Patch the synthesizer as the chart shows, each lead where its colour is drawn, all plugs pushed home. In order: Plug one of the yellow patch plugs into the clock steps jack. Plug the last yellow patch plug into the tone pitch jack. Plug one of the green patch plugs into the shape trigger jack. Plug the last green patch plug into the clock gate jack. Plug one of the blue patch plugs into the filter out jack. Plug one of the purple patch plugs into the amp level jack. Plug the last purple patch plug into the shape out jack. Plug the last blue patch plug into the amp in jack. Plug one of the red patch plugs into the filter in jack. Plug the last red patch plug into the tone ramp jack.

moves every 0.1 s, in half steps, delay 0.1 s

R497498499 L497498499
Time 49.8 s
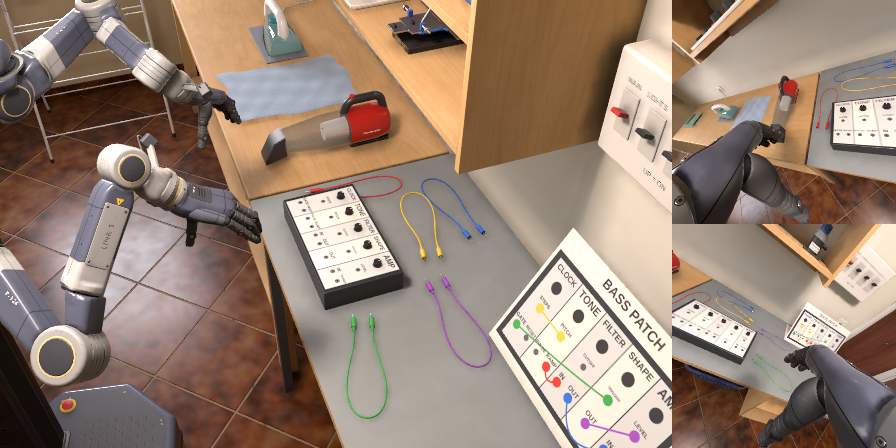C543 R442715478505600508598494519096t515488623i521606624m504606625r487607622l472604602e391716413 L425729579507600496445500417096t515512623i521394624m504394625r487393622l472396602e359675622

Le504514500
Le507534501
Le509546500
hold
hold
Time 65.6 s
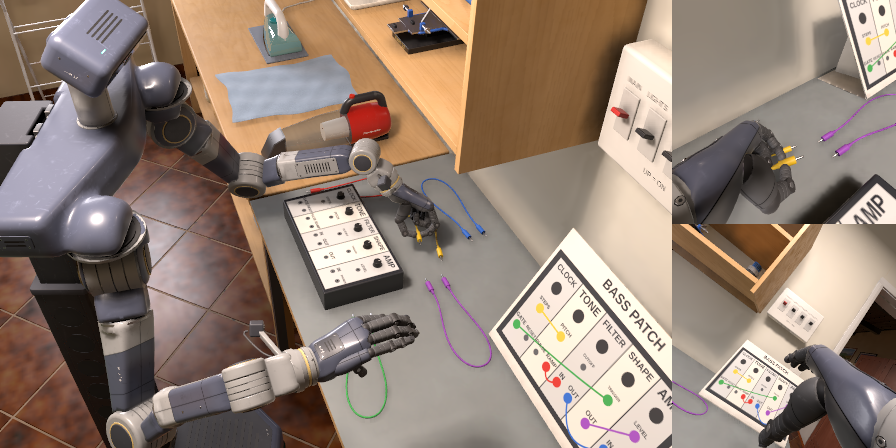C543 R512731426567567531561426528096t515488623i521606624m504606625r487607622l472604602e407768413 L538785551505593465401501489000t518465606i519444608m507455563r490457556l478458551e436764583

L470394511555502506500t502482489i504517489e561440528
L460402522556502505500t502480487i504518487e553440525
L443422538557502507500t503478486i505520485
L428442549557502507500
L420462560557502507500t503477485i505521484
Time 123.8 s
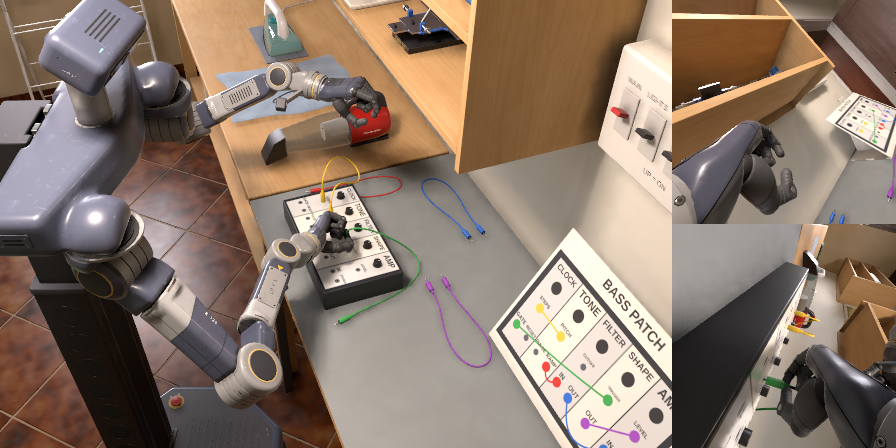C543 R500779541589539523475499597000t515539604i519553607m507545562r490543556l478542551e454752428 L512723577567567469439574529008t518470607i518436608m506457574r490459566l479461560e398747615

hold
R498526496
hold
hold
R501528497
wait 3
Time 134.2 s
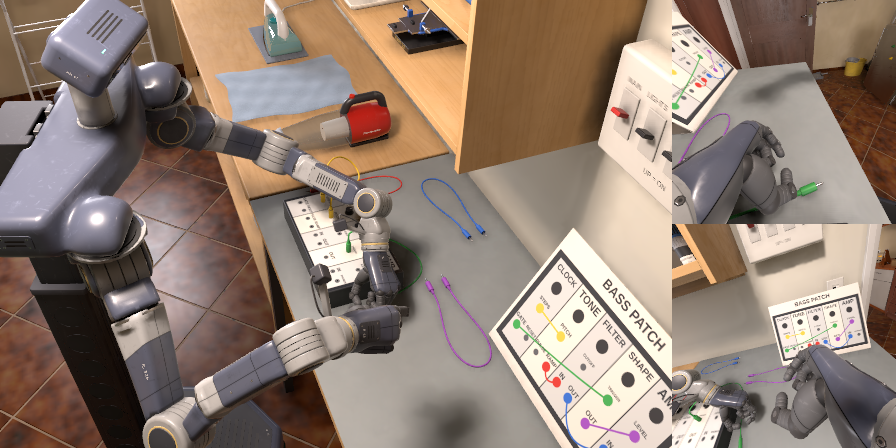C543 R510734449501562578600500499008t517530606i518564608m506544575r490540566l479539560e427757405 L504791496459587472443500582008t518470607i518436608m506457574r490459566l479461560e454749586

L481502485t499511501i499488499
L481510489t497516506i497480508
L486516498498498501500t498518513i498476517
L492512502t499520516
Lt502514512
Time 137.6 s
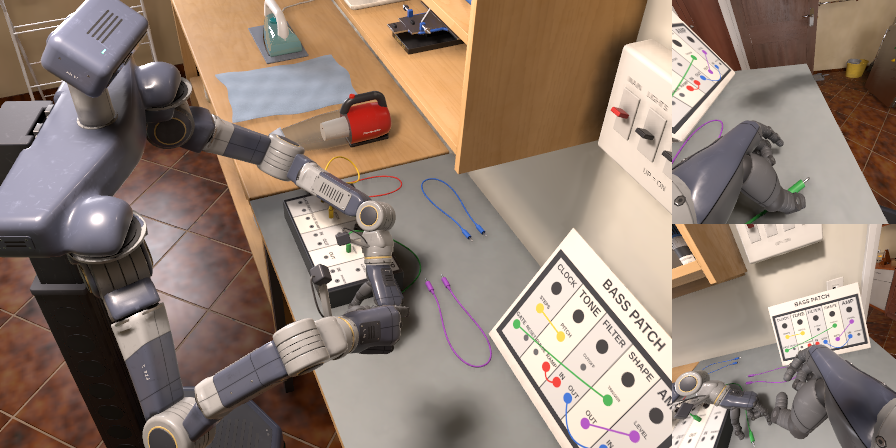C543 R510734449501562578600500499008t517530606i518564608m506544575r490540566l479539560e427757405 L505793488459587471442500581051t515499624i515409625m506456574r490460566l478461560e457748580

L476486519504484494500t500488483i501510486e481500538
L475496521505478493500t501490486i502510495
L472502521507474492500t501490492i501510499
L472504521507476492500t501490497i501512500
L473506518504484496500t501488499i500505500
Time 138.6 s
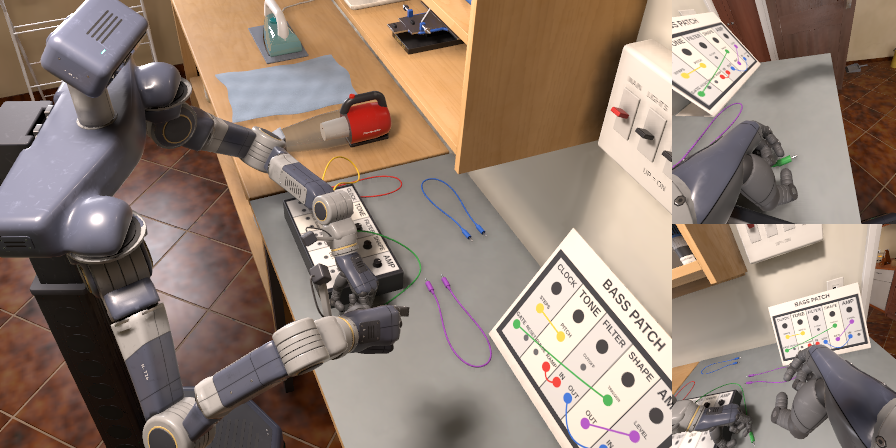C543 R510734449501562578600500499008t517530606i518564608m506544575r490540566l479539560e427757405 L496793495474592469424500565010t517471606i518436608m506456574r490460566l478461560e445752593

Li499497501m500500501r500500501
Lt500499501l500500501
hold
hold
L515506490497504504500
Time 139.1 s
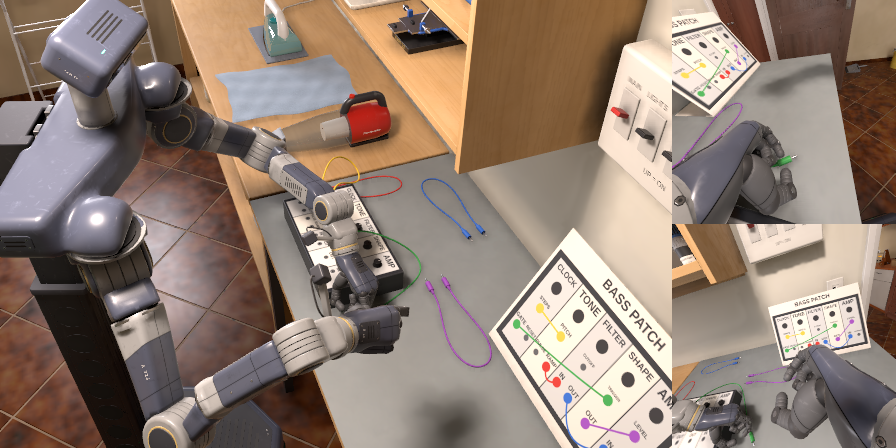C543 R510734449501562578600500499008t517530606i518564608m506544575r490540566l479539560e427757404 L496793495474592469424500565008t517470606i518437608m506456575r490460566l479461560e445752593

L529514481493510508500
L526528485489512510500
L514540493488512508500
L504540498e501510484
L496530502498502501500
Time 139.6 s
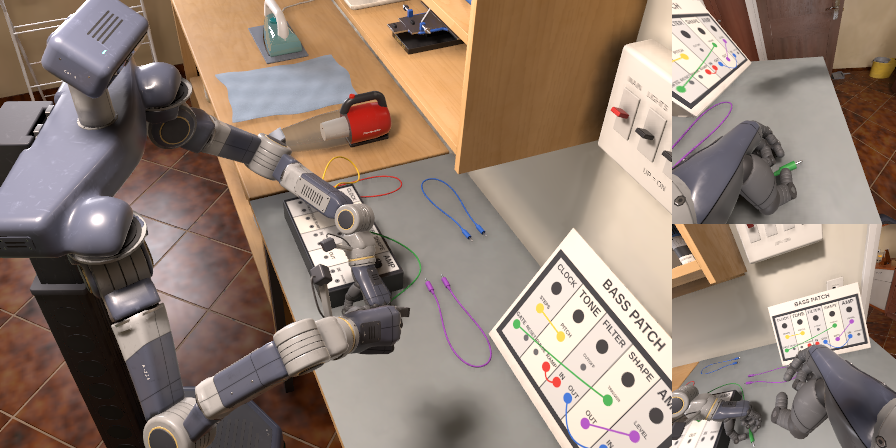C543 R510734449501562578600500499008t517530606i518564608m506544575r490540566l479539560e427757405 L501800492465587465430500571008t517470606i518436608m506456575r490460566l479461560e449753587

L497516504
hold
L498502501500500500500
hold
hold
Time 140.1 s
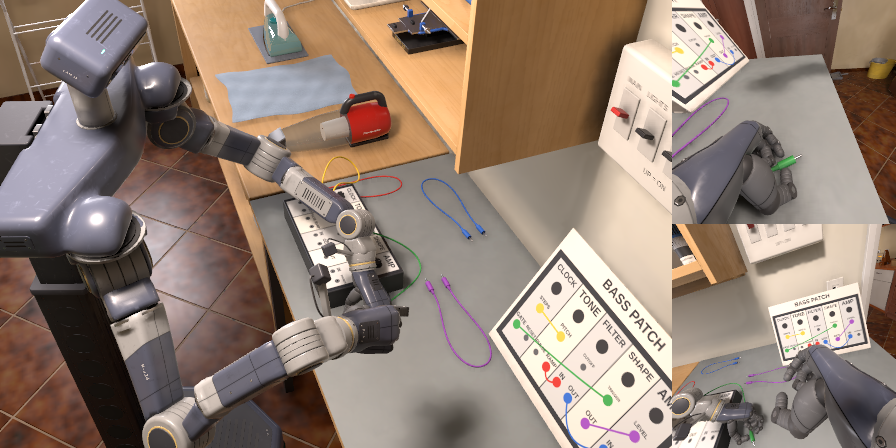C543 R510734449501562578600500499008t517530606i518564608m506544575r490540566l479539560e427757404 L501803492464587465430500572008t517470606i518437608m506456575r490460566l479461560e448754586

hold
Lt500496500i500504500
Lt500495500
Li501505500
Li501505500
Lt500501500
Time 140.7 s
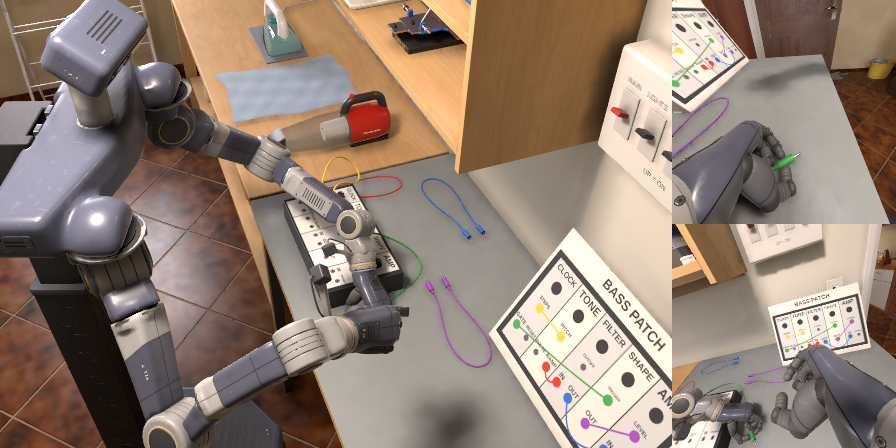C543 R510734449501562578600500499008t517530606i518564608m506544575r490540566l479539560e427757405 L501803492464587465430500572003t518466606i518440608m506456575r490460566l479461560e448754586

Lt500498498i501504498m500500499r500500499
Lt501488494i502512493m500500497r500500497l500500498
L496500502t502479488i504519487
Lt502482491i503516490m500500497r500500497l501500497
Lt502485493i503514492m500500497r500500497
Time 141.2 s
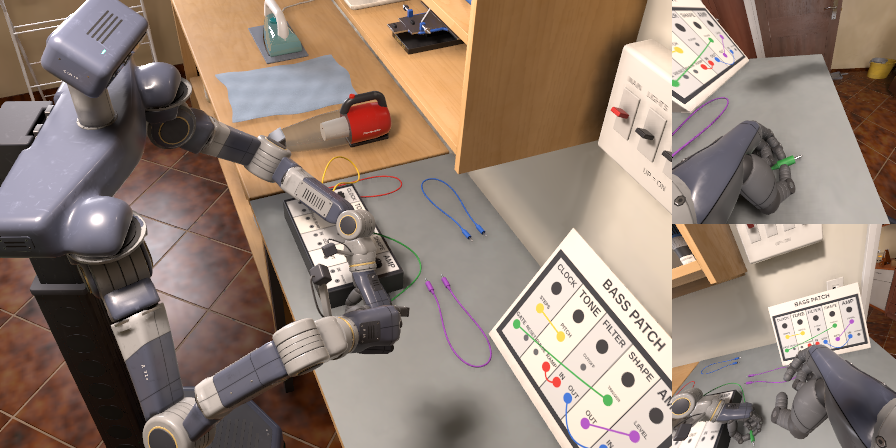C543 R510734449501562578600500499008t517530606i518564608m506544575r490540566l479539560e427757404 L501803492464587465430500572000t518465605i519443607m506456572r491460564l479461558e448754586

Lt501489495i502511494m500500497l501499497
Lt502487493i503513492m500500497r500500497
Lt502485491i503515490m500500497r499500497l500500498
L498496501t503482489i504518488m500500497l500500498
L498478496t503480487i504520486m500500497r500499497l500500498
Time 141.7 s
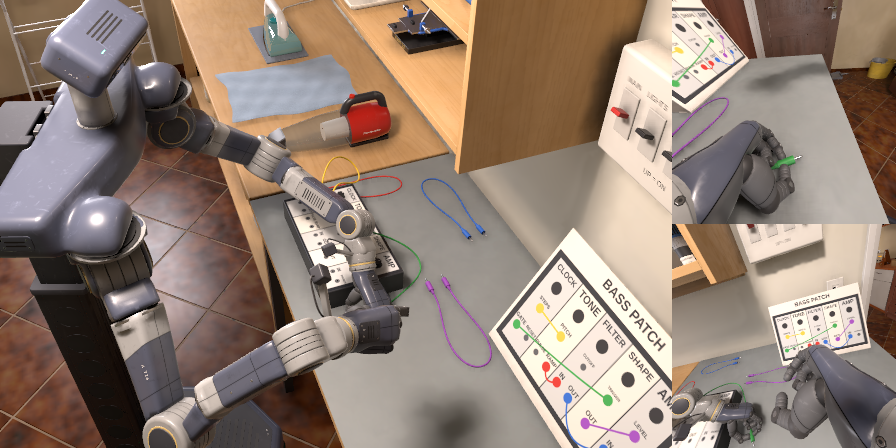C543 R510734449501562578600500499008t517530606i518564608m506544575r490540566l479539560e427757404 L501803492465587465430500572000t517464605i519443607m507456568r491460560l479460555e448754586

L498452492501500497500t503480488m500500497l500499498
L496428491505500484500t502485491i503516490m500500497r500499497l500499498
L493410495512500470500t502489494i502512493m500500497l500499498e520460526
L492398506518498455500t502490494i502511493m500499498r499499498e521450534
L491392518522496446500t502487492i503513491l500499499
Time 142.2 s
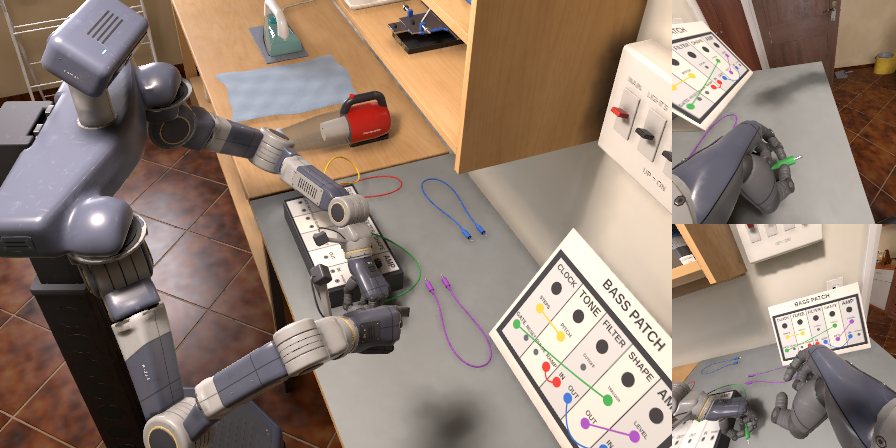C543 R510734449501562578600500499008t517530606i518564608m506544575r490540566l479539560e427757405 L501789491475592470430505572000t517464606i519443608m507456563r490459556l478459551e451748590

L489392528521494445500t502485491i503515490m500499500r500498500
L490398538521492443500t502482489i502517488
L490416561521490447500t503481488i505519487
L490438583521486452500t503479486i505520485
L491464598520480454500e443502551
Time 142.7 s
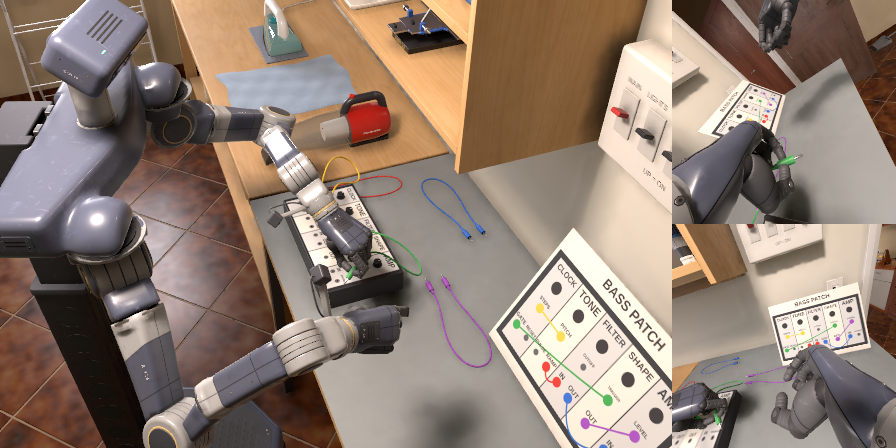C543 R510734449501562578600500499008t517530606i518564608m506544575r490540566l479539560e427757404 L500762501526596489433526570000t517464606i519444608m507455562r490457556l478458551e452739599

L490484606520476459500e428512552
L492500609521474465500
L491510607521470471500
L488514606522466478500
L486516606525462483500e437512518
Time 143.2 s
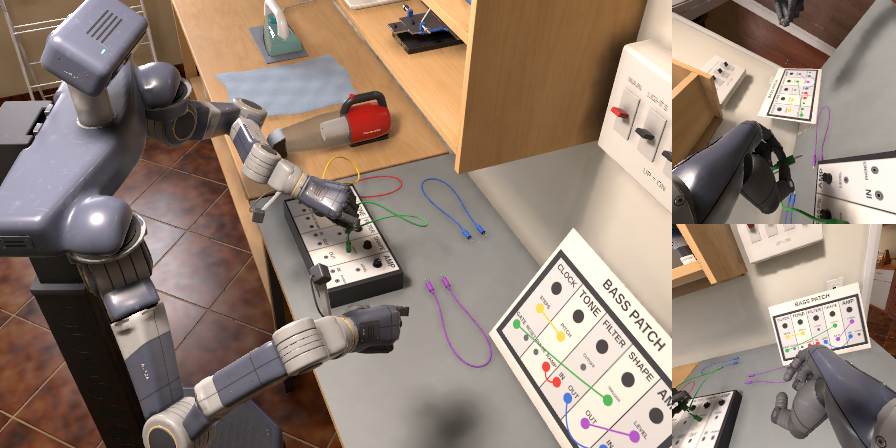C543 R510734449501562578600500499008t517530606i518564608m506544575r490540566l479539560e427757405 L499756530558580516430538560000t518464606i519444608m507455562r490457556l478458551e431743612

L480514604528460488500e455504513
L473512603528458493500e468502507
L465510600530454501500
L459506597532452506500
L453504593538452512500
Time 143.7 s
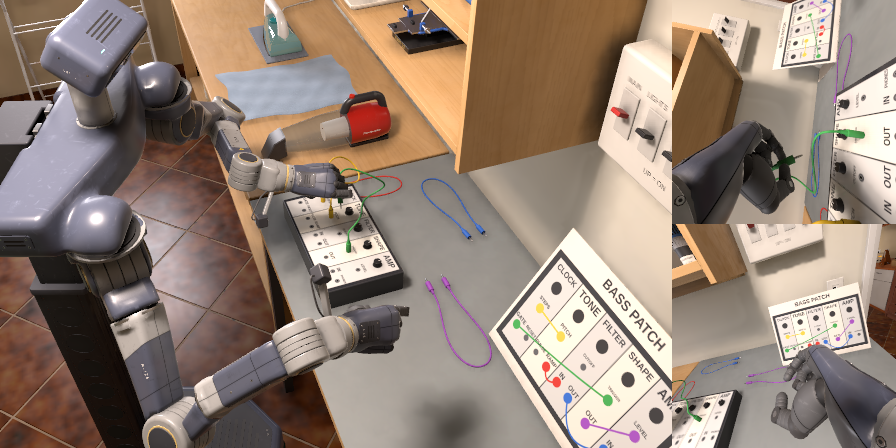C543 R510734449501562578600500499008t517530606i518564608m506544575r490540566l479539560e427757405 L493759559552566554415534540000t517464606i518444608m507455562r490457556l478458551e418745615

L445502590540450518500e504530476
L438506587540450522500e484548463
L435514580540452527500e466556459
L437532558538460528500e455556455
L445550534530468525500e445556449
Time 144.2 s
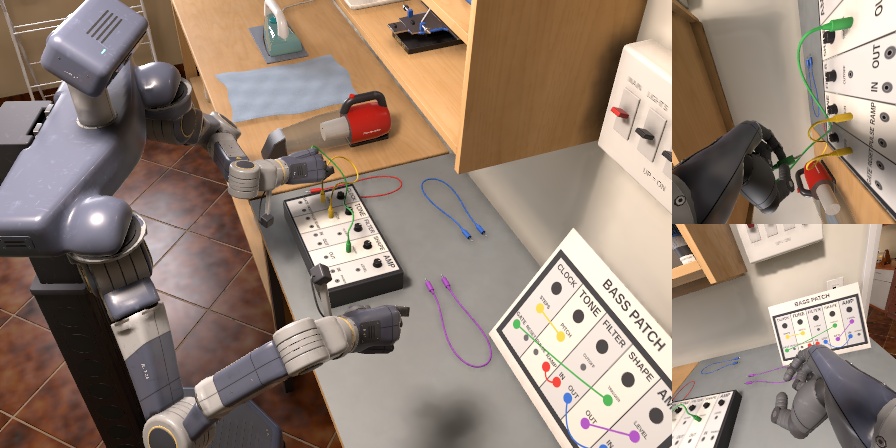C543 R510734449501562578600500499008t517530606i518564608m506544575r490540566l479539560e427757405 L477759584511545588401511506000t517464606i519444608m507455562r490457556l478458551e414754609

L462560508519482515500t503481488i505519486e445546452
L478562491t503480487i505520485e453530463
L490552489t503479486i505520484e472514480
L496540496
L497524499t503481488i505519486
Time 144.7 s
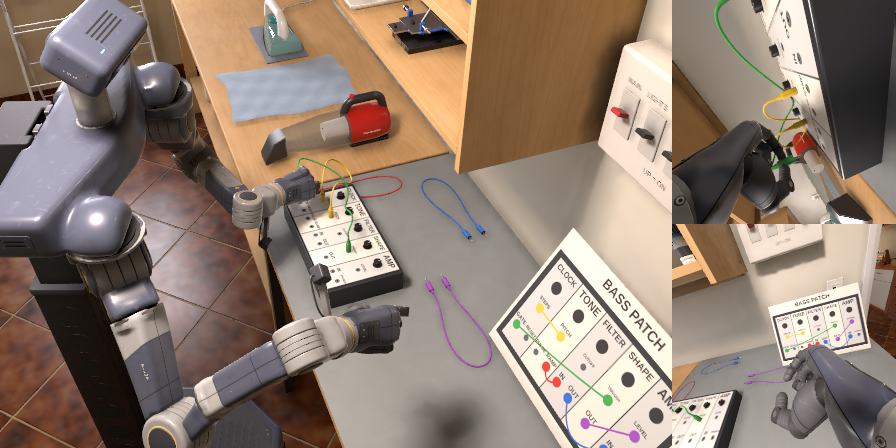C543 R510734449501562578600500499008t517530606i518564608m506544575r490540566l479539560e427757404 L467772586493532595400500493000t517464606i519444608m507455562r490457556l478458551e402763599

Lt502485491i503516489m500499499r499499499
Lt502489494i503512492r499499498l500499499
Lt501491495i502510493r500499499
hold
Li502510494m500501501r500500501l500501501
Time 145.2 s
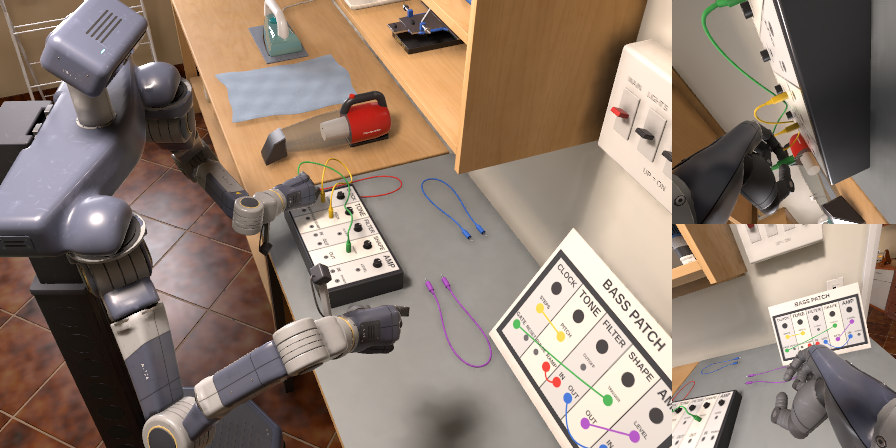C543 R510734449501562578600500499008t517530606i518564608m506544575r490540566l479539560e427757405 L467775586493532594400500493000t517464606i518444608m507454562r490456555l478457550e402763600

L498500501
L497508504496500500500
L496516504491500500500
L495516503
L496512502
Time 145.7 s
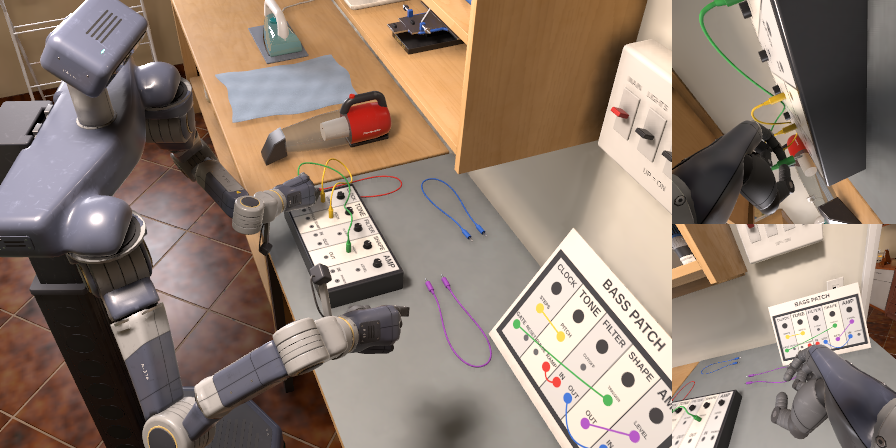C543 R510734449501562578600500499008t517530606i518564608m506544575r490540566l479539560e427757405 L467777587493535593400500493000t517464606i519444608m507455562r490456556l477458551e401762600

L498512501
L498512501
L498510501
L498510501
Lt502489495i502511493l501500500
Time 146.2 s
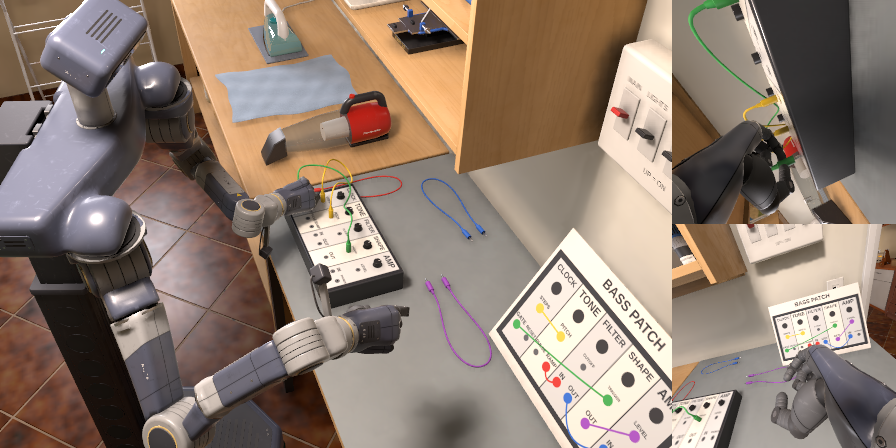C543 R510734449501562578600500499008t517530606i518564608m506544575r490540566l479539560e427757405 L467781587493536593400500493000t517464606i519444608m507455562r490456556l477458551e400762601

Lt503487493i503513491
Lt503485492i503515490
Lt503483490i504517488
L496504502t504480488i505519486
L496510500t504479487i505520485
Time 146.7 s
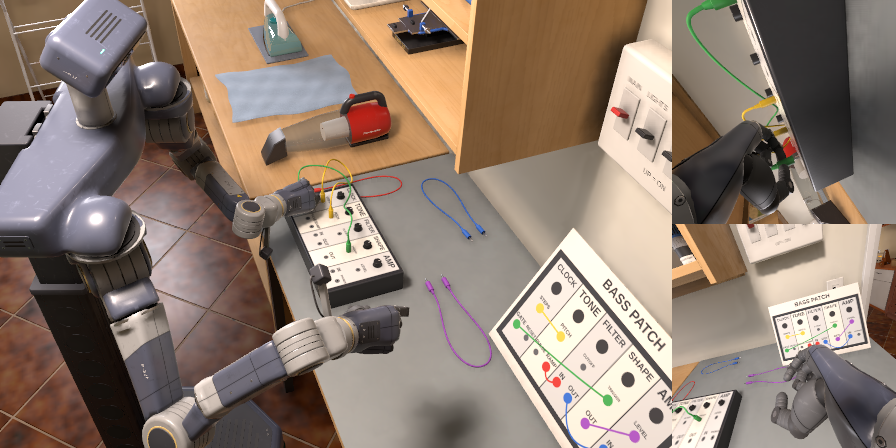C543 R510734449501562578600500499008t517530606i518564608m506544575r490540566l479539560e427757405 L467781587493536593400500493000t517464605i519444608m507455562r490456556l478458551e400762601

L496516500
L496516500
L493518499
L493520499
L494520501
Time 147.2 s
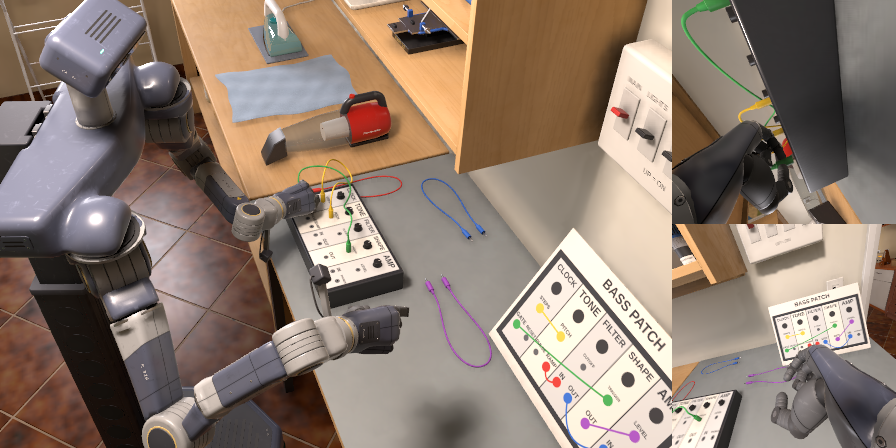C543 R510734449501562578600500499008t517530606i518564608m506544575r490540566l479539560e427757405 L466783587493536593400501493000t516463605i518443608m507455562r490456556l478458551e400762601

hold
hold
L496510500
L498504501
L498502501
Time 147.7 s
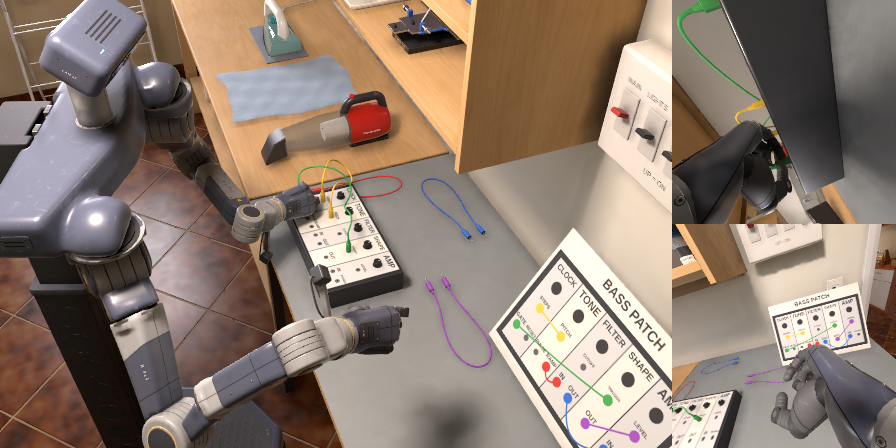C543 R510734449501562578600500499008t517530606i518564608m506544575r490540566l479539560e427757405 L466784587493536593400501492000t515463605i518443608m507455562r490456556l478458551e400762601

hold
hold
L498500501
L500494500
hold
Lt503481487i504519486
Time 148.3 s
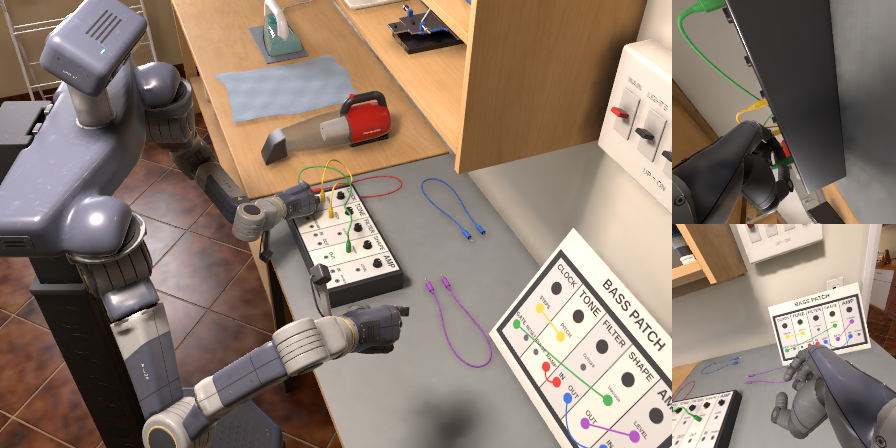C543 R510734449501562578600500499008t517530606i518564608m506544575r490540566l479539560e427757405 L467784587493536593400500493000t517463606i518443608m507455562r490456556l478458551e400762601

hold
Lt504479486i505520485
Lt502484490i503516489
Lt501494497i501506497
Lt500501500i500499500
Lt500502500i500498500
Lt500503500i499497500
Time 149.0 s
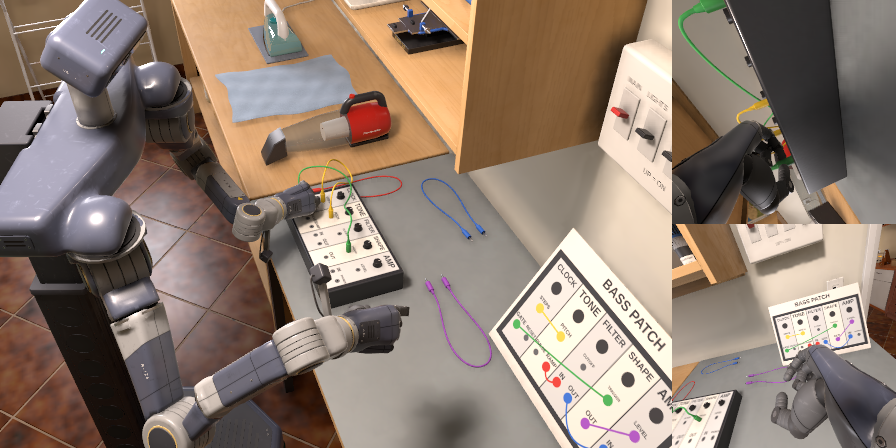C543 R510734449501562578600500499008t517530606i518564608m506544575r490540566l479539560e427757405 L467783587493536593400500493000t517464606i519443608m507455562r490456556l478458551e400762601

Lt500504500i499496500
Lt500506501i499494499m500501505r500502503l500502504
Lt501503500i500496499m500501506r500504504l500501503
Li500498500m500500506r500502504l501502506
Lm500500506r500503504
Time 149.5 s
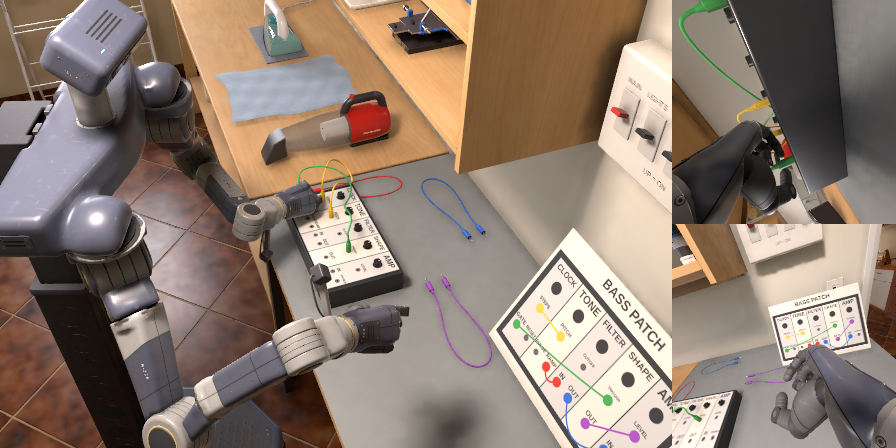C543 R510734449501562578600500499008t517530606i518564608m506544575r490540566l479539560e427757405 L467783587493536593400500493009t517471607i518436607m507456566r490458558l478460553e400762601

Lm500500506r500500506l500500503
Ll500500502
Ll500500502
Lr500500502
Lr500500501
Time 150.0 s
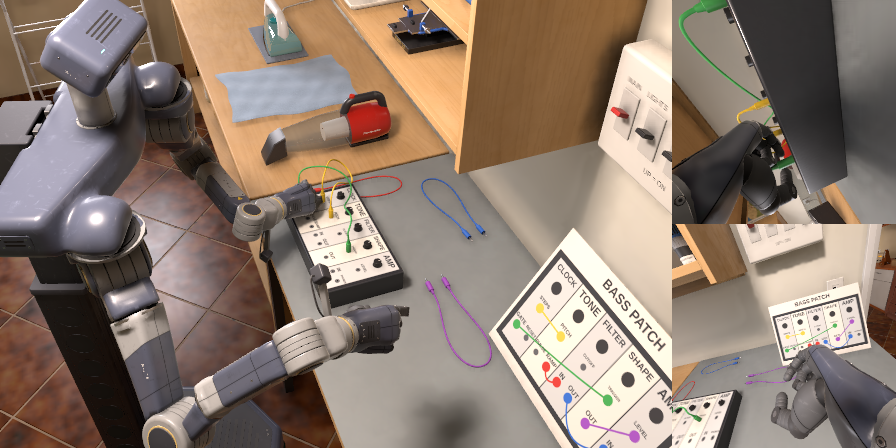C543 R510734449501562578600500499008t517530606i518564608m506544575r490540566l479539560e427757405 L467783587493536593400500493009t518470606i518436608m507456574r490460566l478461559e400762601

Ll501500501
Le506498504
Le519492511
Le528488515
L499486498
L498462496
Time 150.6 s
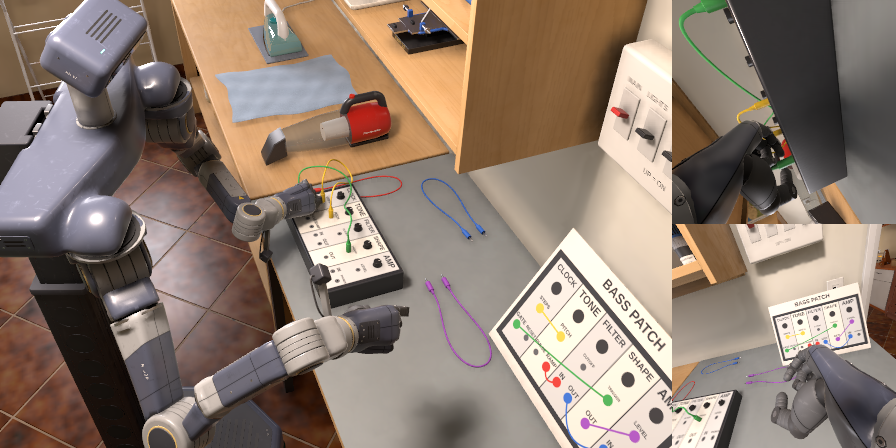C543 R510734449501562578600500499008t517530606i518564608m506544575r490540566l479539560e427757405 L467783587493536593400500493009t518470606i518436608m507456574r490460566l479461559e404760603

L498436492e492516479
L497414490497498499500e489528465
L503416487495498498500
L509436482490498498500
L513454478486496498500
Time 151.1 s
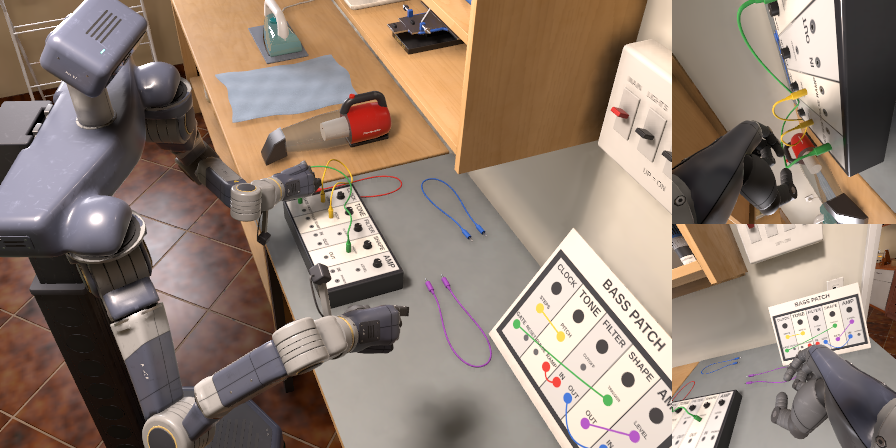C543 R510734449501562578600500499008t517530606i518564608m506544575r490540566l479539560e427757405 L467766584493538592400500492009t518470606i518436608m507456574r490460566l479461559e404765597

R498500501 L513458478486496498500
L513460478486496498500
L513472478486496498500
L515486477487496497500e527514442
L521492476489498496500e542502468
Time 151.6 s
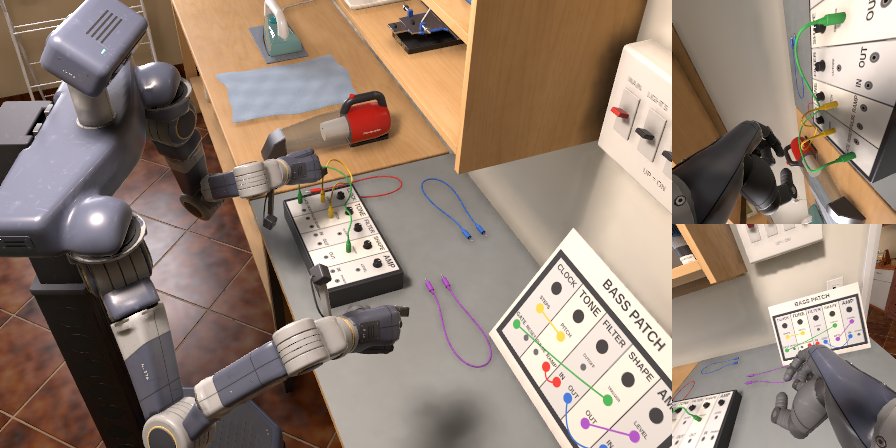C543 R510734449501562578600500499008t517530606i518564608m506544575r490540566l479539560e427757405 L471756578489551585401499488009t518470606i518436608m507456574r490460566l479461559e409775575

L523492475487498497500e541500466
L522492473487496497500e533502454
L521492474487496497500e526502449
L531496491483496497500e530498462
L554498527470494495500e542490490
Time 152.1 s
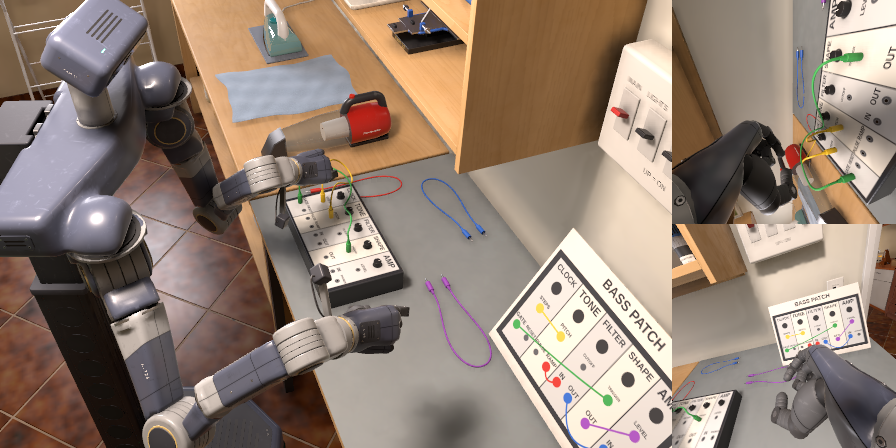C543 R510734449501562578600500499008t517530606i518564608m506544575r490540566l479539560e427757405 L477755570488561578401500484009t518470606i518436608m507456574r490460566l479461559e419775564

L568502564462490492500e545486509
L567504589460490491500e538486519
L572506585459490489500
L590506555461490488500
L606504520461490488500
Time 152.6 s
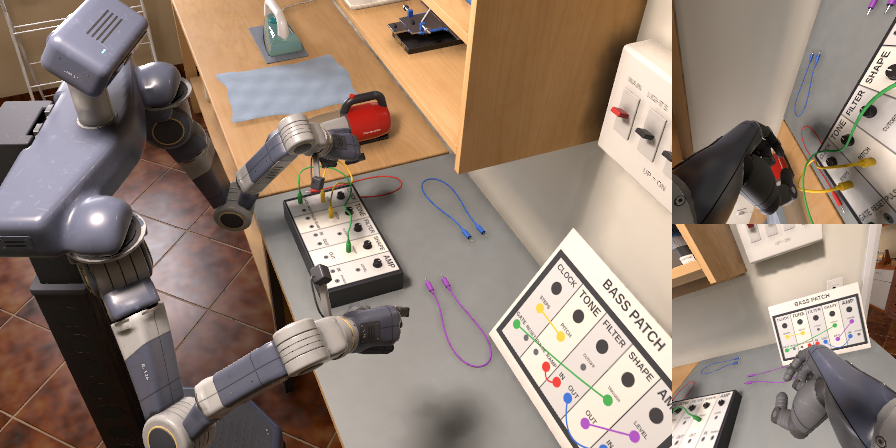C543 R510734449501562578600500499008t517530606i518564608m506544575r490540566l479539560e427757405 L495757585486584553403499476009t518470606i518436608m507456574r490460566l479461559e431772565

L612504495460490487500
L611504480461490484500
L608502470461490484500
L606502465461490484500
L605506463462490483500
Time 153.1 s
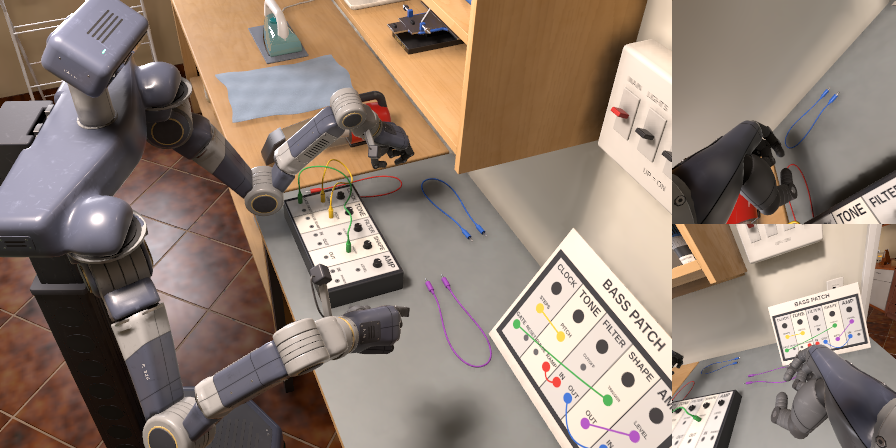C543 R510734449501562578600500499008t517530606i518564608m506544575r490540566l479539560e427757405 L525759582493598518406499467009t518470606i518436608m507456574r490460566l479461559e449761566

L604512461462488483500
L604518461462488483500
L598530464463488480500
L590546466463490480500
L572566475463490480500
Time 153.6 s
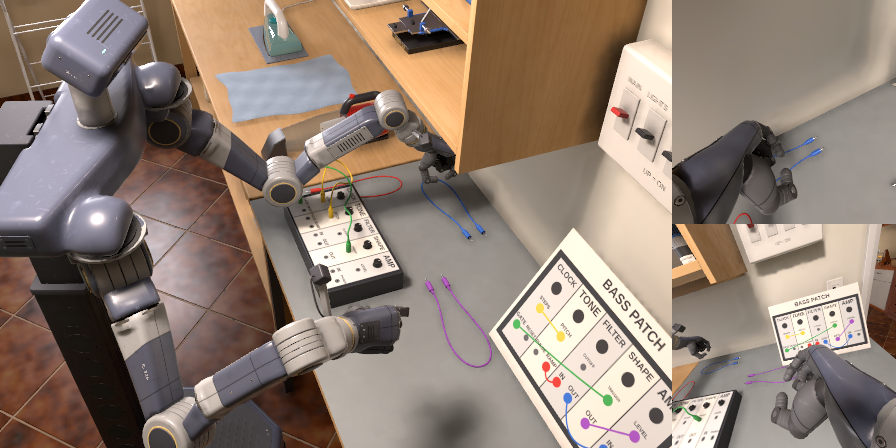C543 R510734449501562578600500499008t517530606i518564608m506544575r490540566l479539560e427757405 L554763570507598482409499458009t518470606i518436608m507456574r490460566l479461559e459752562

L546584486467488479500
L521594496473490482500
L505586502483494488500
L498570505490496494500
L496554504
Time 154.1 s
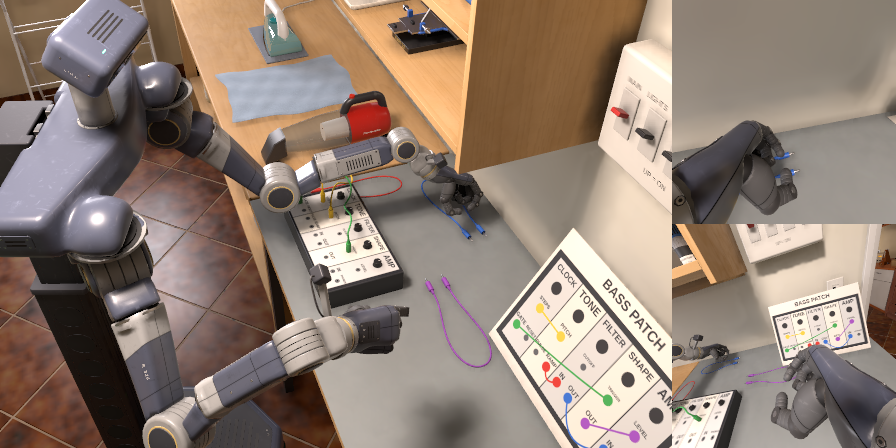C543 R510734449501562578600500499008t517530606i518564608m506544575r490540566l479539560e427757405 L567784565523588458413499452009t518470606i518436608m507456574r490460566l479461559e456755560

L496536504499498498500
L497514504
hold
L498498501
hold
L501504502
